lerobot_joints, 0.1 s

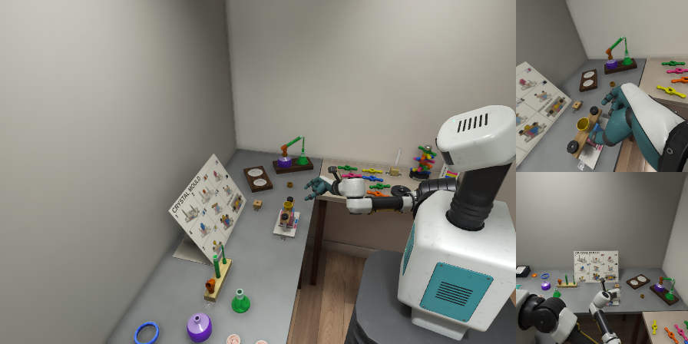R joints -22 53 131 -6 -63 132, 438 -385 189, 73 27 -63, 34 -94 -2, 40, tips 15 9 124, 15 84 125, 6 44 74, -10 41 66, -21 39 60. Torso joints 361. Base. Camera 180 587 974, 37 -74 -56, -90 -43 -3
{"j1.pos": -21.9, "j2.pos": 52.9, "j3.pos": 130.8, "j4.pos": -5.5, "j5.pos": -63.1, "j6.pos": 132.3, "grip.pos": 41, "thumb_x.pos": 14.6, "thumb_y.pos": 9.2, "thumb_z.pos": 124.3, "index_x.pos": 14.7, "index_y.pos": 83.8, "index_z.pos": 125.3, "middle_x.pos": 6.4, "middle_y.pos": 43.6, "middle_z.pos": 73.9, "ring_x.pos": -9.6, "ring_y.pos": 40.5, "ring_z.pos": 66.3, "little_x.pos": -21.0, "little_y.pos": 39.4, "little_z.pos": 59.7, "t1.pos": 361.1, "forward.pos": 0.0, "left.pos": 0.0, "turn_left.pos": 0.0}

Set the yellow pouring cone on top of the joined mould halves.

{"done": true}
